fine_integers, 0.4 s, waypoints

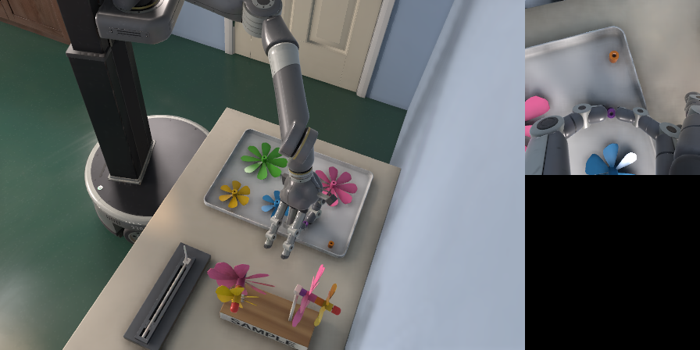R 633 -513 11, 20 -24 -95, -59 -81 8, 12, tips 0 -20 158, 30 119 162, 0 14 159, -30 119 162. Camera 546 -1182 1120, -4 59 -80, 99 13 5
63297,-51266,1132,28062,-8927,4028,1153,0,-2034,15751,3034,11913,16155,0,1449,15939,-3034,11912,16155

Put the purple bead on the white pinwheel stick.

61602,-52140,5459,27776,-9605,3990,0,0,-1829,15663,3034,11069,16764,0,1190,15886,-3034,11069,16764
